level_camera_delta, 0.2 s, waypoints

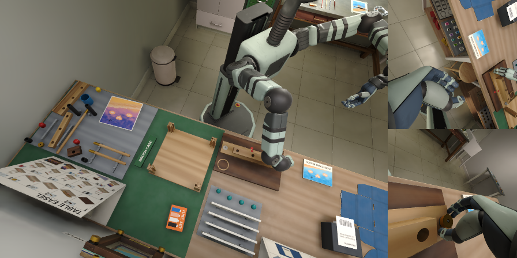R 468 918 235, 0 100 -1, 94 1 33, 33, tips 12 16 104, 20 63 105, 6 62 105, -8 34 55. L 752 717 479, -93 28 -26, -34 -91 24, 20, tips 12 -23 105, 18 -55 105, 4 -55 105, -10 -56 102. Base. Camera 962, 3 91 42, 100 -3 0

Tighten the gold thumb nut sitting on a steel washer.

R499500500500457500499t500500500i500500499m500500500r500500499 L500500500500500500499t500500500i500500500m500501500r500500500 B500499500
